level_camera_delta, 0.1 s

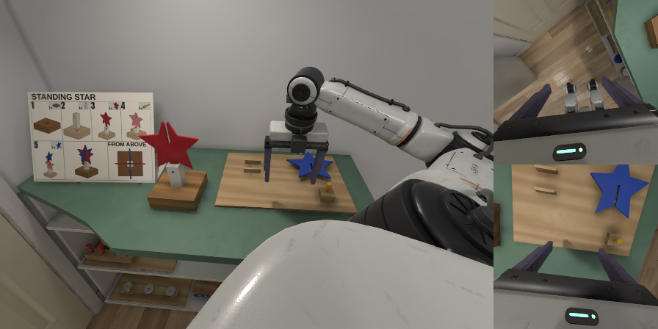R 120 382 484, 1 99 12, 100 0 -8, 115. L -332 188 76, 0 100 0, 50 0 87, 128. Base. Head -60 35. Camera 490, 0 57 82, 100 0 0

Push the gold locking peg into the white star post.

R542504507482500501500 L500500500500500500500 E501500
